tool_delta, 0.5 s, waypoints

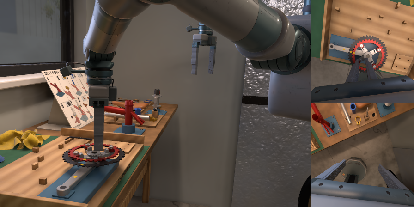R 225 70 1250, 0 100 0, 68 0 73, 128. L -144 247 693, -1 100 0, -18 0 98, 23. Camera 1158, 1 18 98, 100 -4 0

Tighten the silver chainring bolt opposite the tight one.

R500500500 L492480504500500360500
